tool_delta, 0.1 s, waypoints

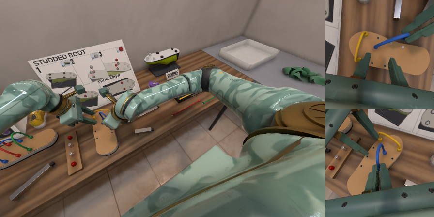R -230 413 267, -66 71 24, 34 -1 94, 5. L -309 420 277, 26 93 26, 44 13 -89, 40. Base. Camera 1327, 0 79 62, 100 0 0

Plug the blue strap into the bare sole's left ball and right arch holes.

R500500500500500500495 L500500500499500500500 B500499500
